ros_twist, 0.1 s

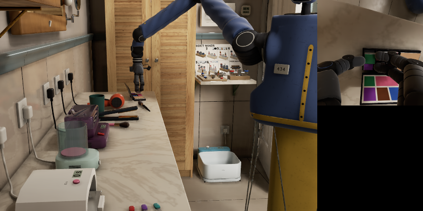R 17 -987 32, 4 4 -100, 62 78 6, 20, tips 0 -23 159, 15 20 161, -15 20 161. Base. Camera 1595 425 441, -76 -60 -23, -62 78 0

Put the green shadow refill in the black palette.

twist: {linear: {x: -0.004, y: 0.005, z: -0.015}, angular: {x: 0.00, y: 0.00, z: 0.00}}
gripper: {position: 0.005}
thumb: {thumb_x: 0.000, thumb_y: 0.000, thumb_z: 0.000}
index: {index_x: 0.000, index_y: 0.000, index_z: 0.000}
middle: {middle_x: 0.000, middle_y: 0.000, middle_z: 0.000}
cmd_vel: {linear: {x: 0.000, y: 0.000}, angular: {z: 0.00}}
